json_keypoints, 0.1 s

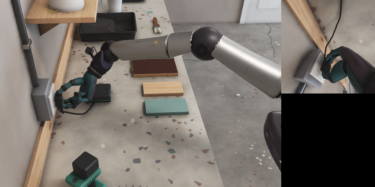R 816 -240 189, 85 52 -5, -6 0 -100, 35, tips 14 21 124, 24 71 126, 6 71 125, -10 43 56, -22 42 51. Camera 598 642 875, -5 -79 -61, -100 6 1
{"arm": {"points": [713.1, -302.6, 195.4, 817.1, -240.3, 216.5, 814.0, -240.4, 162.0], "thumb": [14.2, 21.3, 124.2], "index": [23.9, 70.5, 125.7], "middle": [6.0, 71.2, 125.3], "ring": [-10.1, 42.8, 55.9], "little": [-21.7, 41.6, 51.1]}}

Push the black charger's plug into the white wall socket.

{"arm": {"points": [714.5, -302.4, 195.9, 818.5, -240.1, 219.2, 815.3, -240.2, 161.1], "thumb": [14.2, 18.2, 124.2], "index": [23.9, 73.6, 125.7], "middle": [6.0, 74.2, 125.2], "ring": [-10.2, 43.1, 55.7], "little": [-21.0, 40.8, 51.9]}}
